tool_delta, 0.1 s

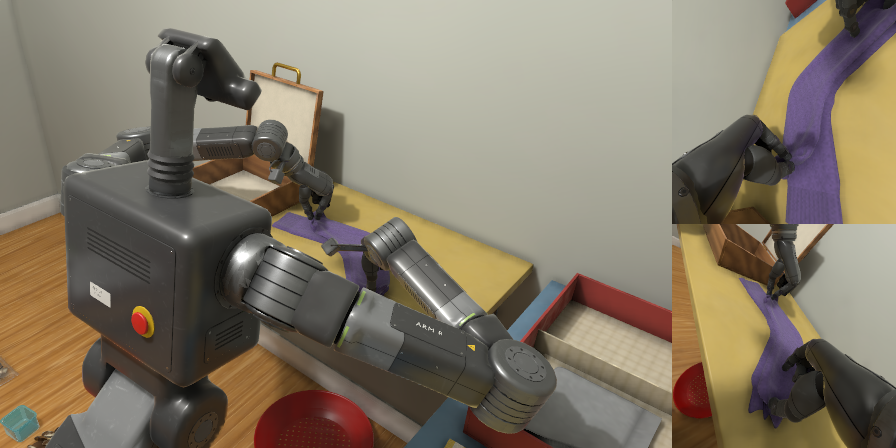R 91 710 957, 0 99 17, -4 -17 99, 29, tips 15 16 124, 15 78 126, 6 43 74, -10 40 66, -22 39 60. L -24 707 1201, -1 99 14, -100 0 -2, 0, tips 14 -35 125, 17 -50 125, 6 -45 63, -10 -43 56, -22 -42 51. Base. Camera 733, 2 52 85, 100 -3 0

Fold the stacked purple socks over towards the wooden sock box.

R500500503500500500499t501501500i500500500m500500500r500501500l500500500 L500500500500500500500t503479493i504518492m500500500r500500500l500500500 B500500500
